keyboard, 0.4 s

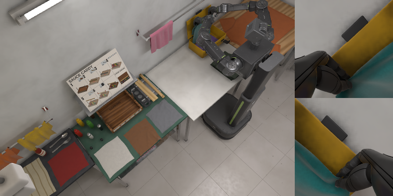R 444 1529 1725, -18 96 21, -61 -28 74, 0, tips 13 30 106, 19 42 106, 3 43 105, -11 38 102, -23 40 92. L 315 1529 1618, -17 96 21, 61 27 -74, 2, tips 12 -31 105, 16 -43 106, 3 -46 105, -11 -38 102, -23 -40 92. Base. Camera 1821, -9 87 48, 99 10 0

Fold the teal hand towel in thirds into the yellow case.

R> d8 f8 s9 l1 x1 L> d8 f8 s9 k1 x1
